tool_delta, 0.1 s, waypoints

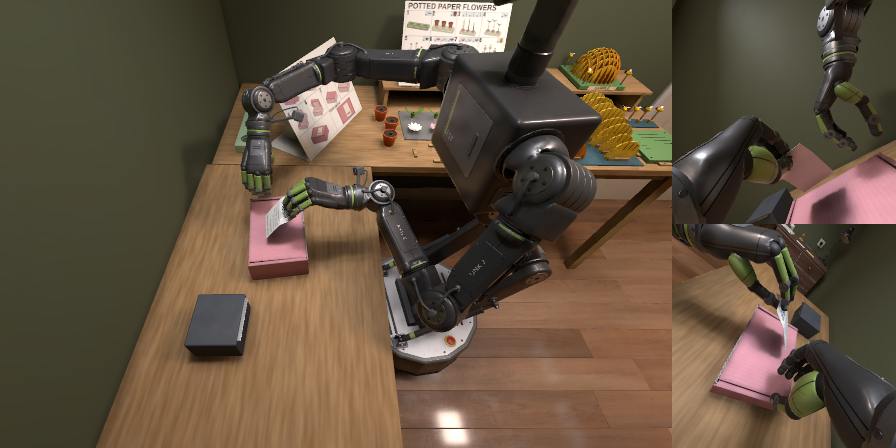R -175 617 639, 1 100 1, -3 1 -100, 29, tips 15 25 125, 21 69 126, 4 69 126, -13 70 122, -27 72 109. L -101 574 530, -83 54 -12, 53 84 7, 0, tips 15 -43 123, 20 -54 125, 4 -53 125, -12 -48 121, -28 -51 109. Base. Camera 1533, 2 77 63, 100 -2 0

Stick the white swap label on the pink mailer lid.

R500500500500500500501t500500500i500500500m500500500r500499500l500500500 L519505518500504503501t502485494i500511495m501507497r500500499l500500500 B500500500
